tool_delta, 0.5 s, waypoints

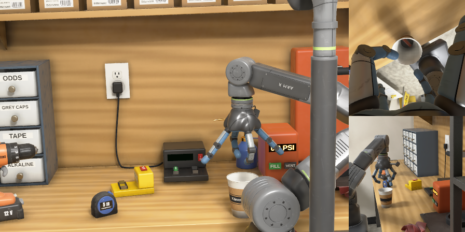R 173 451 1562, -1 100 0, 25 0 -97, 52, tips 0 -34 134, 114 0 129, 1 34 135, -110 0 133. Camera 611, -1 20 98, 100 4 0

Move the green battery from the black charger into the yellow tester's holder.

R500500497500500500495t500497506i490500508m499492503r508500506
